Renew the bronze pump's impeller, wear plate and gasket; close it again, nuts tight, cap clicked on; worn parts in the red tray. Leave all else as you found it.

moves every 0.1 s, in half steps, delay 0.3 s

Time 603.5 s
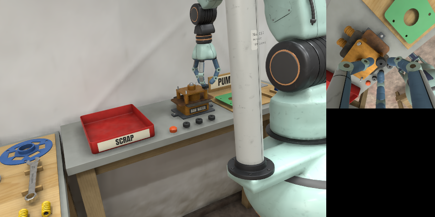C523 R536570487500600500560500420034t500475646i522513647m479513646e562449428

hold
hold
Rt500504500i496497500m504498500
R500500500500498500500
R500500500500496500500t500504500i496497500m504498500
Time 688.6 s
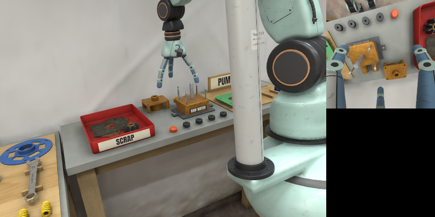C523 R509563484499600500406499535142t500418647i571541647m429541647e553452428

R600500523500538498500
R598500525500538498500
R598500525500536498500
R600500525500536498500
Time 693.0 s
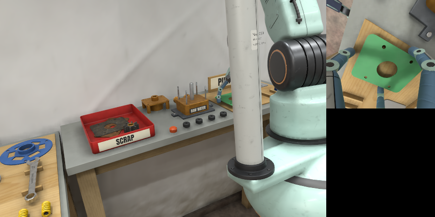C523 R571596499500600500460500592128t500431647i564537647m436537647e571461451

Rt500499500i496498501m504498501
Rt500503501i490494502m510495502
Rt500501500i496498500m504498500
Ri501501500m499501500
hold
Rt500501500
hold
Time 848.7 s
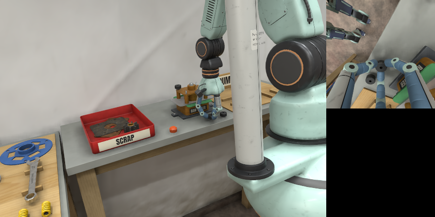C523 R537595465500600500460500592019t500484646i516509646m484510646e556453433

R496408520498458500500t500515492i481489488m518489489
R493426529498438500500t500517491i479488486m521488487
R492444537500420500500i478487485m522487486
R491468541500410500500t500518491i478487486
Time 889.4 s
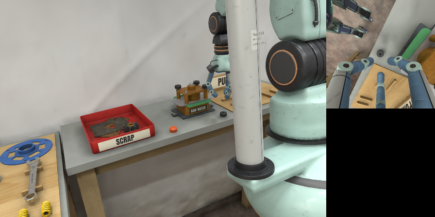C523 R549580470500600501462499592036t500474646i523513647m477513647e566447422

hold
R500500500
hold
R500506500
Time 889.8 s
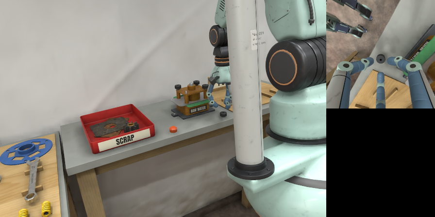C523 R550587470500600501460500592036t500474646i523513647m477513647e564450429

R502514502498502500500
R502524502
R502532502
R500532502
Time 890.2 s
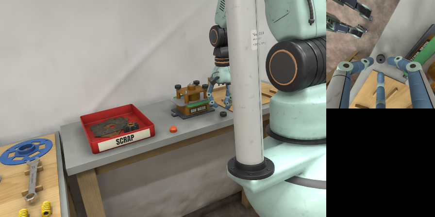C523 R550588470500600501460499592036t500474646i523513647m477513647e564450429

R500528500
R500520500
hold
hold
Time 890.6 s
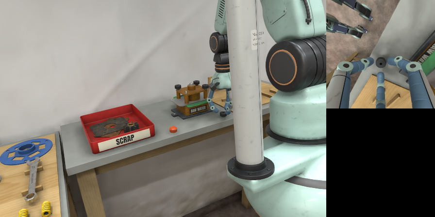C523 R550594470500600500461500592036t500474646i523513647m477513647e562453435

hold
Rt500504500i495497500m504497500
hold
Rt500504500i495497499m504497500
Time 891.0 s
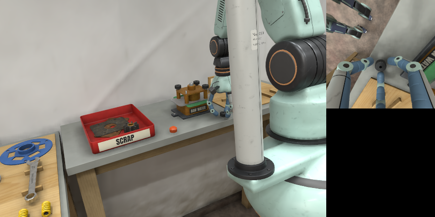C523 R550597470500600500461500592036t500474646i523513647m477513647e561454438

Rt500504500i495497499m505497500
Rt500504500i495497500m505498500
Rt500504500m505498500
Rt500502499i496498498m504498498
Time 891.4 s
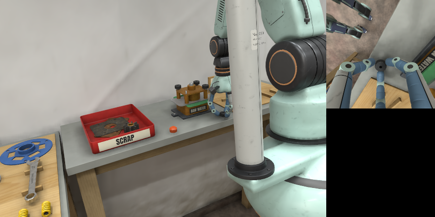C523 R550597470500600500461500592027t500478646i518510647m481511647e561454438

Rt500509495i487493492m513492492
Rt500516492i479488486m521487486
Rt500519491i477487485m523487485
R500488500t500518491
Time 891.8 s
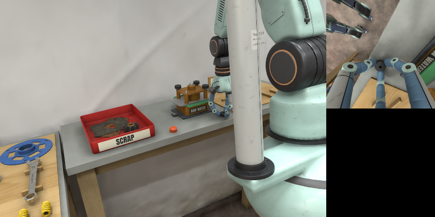C523 R550597470500600500461500592022t500480647i516509647m484509647e561454437

R500470500
R498444500500498500500
R498418500500494500500
R494404501500486500500
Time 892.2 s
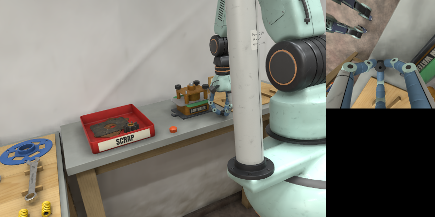C523 R550595470500600500461500592019t500482646i514508646m484508646e561454437

R490406503500472500500
R483416504498454500500
R475432507498436502500
R469450509498420502500
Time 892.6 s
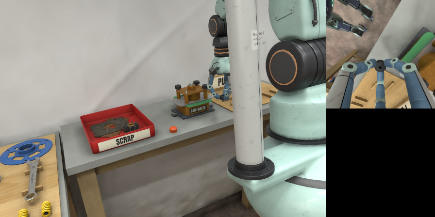C523 R549577470500600500453500588019t500482646i514508646m485509646e566447422

R465470508500412500500
R465486508500406500500
R463496510500404502500
R463500510500404502500
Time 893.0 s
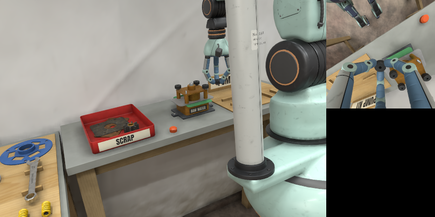C523 R543563472500600500416500554019t500482646i514508646m485509646e569444412

R463500508500404502500
R465500508500404500500
R465500508500404500500
R463500510500402502500
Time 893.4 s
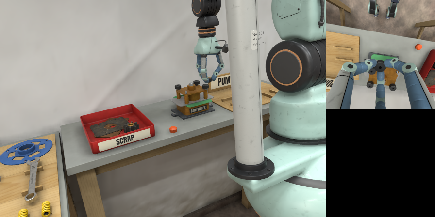C523 R535562474500600500401500485019t500482646i514508646m485509646e568445414

R463500510500404502500
R463500508500404502500
R465500508500404502500
R465500508500406502500
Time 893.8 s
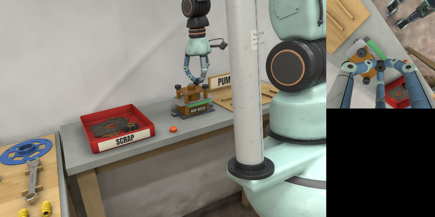C523 R527562476500600500436500423019t500482646i514508646m485509646e564446418

R467500508500412502500
R473506507500426502500
R479514504502444502500
R488524503502464500500
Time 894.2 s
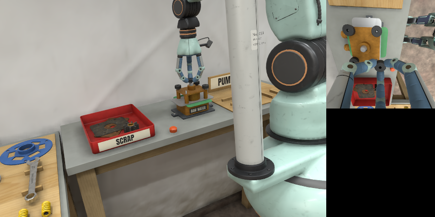C523 R520562477500600500501500400019t500482646i514508646m485509646e561447421

R496530502
R500526500
hold
R500502500500500500500
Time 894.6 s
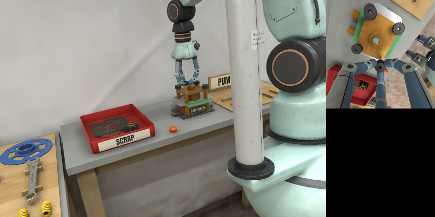C523 R516566478500600501537501407019t500482646i514508646m485509646e558449424

hold
hold
Ri479486485m522488486
R500500498
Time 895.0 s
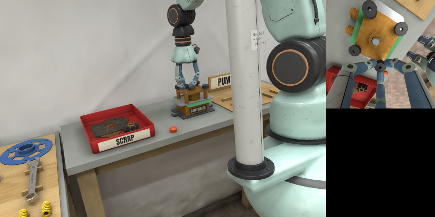C523 R516568478500600501537500407019t500482646i514508646m485509646e556450426

R500504498
R500508500
R500510500
R500512500
R500512500
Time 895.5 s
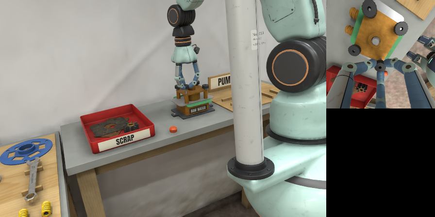C523 R516569478500600501537500407019t500482646i515508646m485509646e556450426

R500512500
R500508500
hold
hold
